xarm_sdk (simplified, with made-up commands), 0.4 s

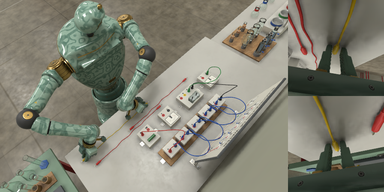R 478 -443 796, 2 -57 -82, 100 2 1, 18. L 471 25 796, 0 59 -80, -100 0 0, 18. Base. Camera 968 -283 1854, -44 28 -85, 68 73 -11
right.set_servo_cartesian([477.9, -443.5, 795.8, 179.1, 34.8, 90.4])
right.set_gripper_position(141)
left.set_servo_cartesian([470.7, 25.3, 795.6, -179.7, 36.4, -89.8])
left.set_gripper_position(142)
base.move(0.0, 0.0, 0.0)

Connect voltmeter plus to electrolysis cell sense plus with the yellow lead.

right.set_servo_cartesian([478.5, -442.9, 794.5, 179.1, 34.8, 90.4])
right.set_gripper_position(2)
left.set_servo_cartesian([471.2, 25.3, 795.1, -179.2, 36.6, -89.5])
left.set_gripper_position(3)
base.move(0.0, -0.1, 0.0)
